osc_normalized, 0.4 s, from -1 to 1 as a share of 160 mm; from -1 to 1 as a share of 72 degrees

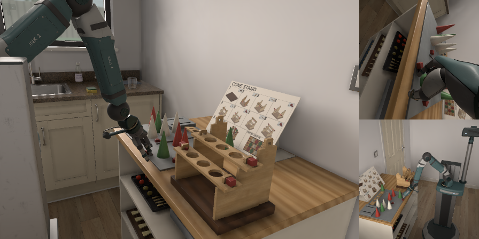R 225 -461 27, -35 -33 -88, 84 -52 -13, 29, tips 15 16 125, 15 77 125, 6 44 74. Base. Camera -645 -169 473, 86 -42 -31, -43 -90 4

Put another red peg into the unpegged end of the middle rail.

[0.046, -0.023, 0.124, 0.001, -0.026, -0.030, 0.96, 0.013, 0.138, -0.025, 0.017, -0.123, -0.024, 0.000, 0.000, -0.019, 0.000, 0.000, 0.000]
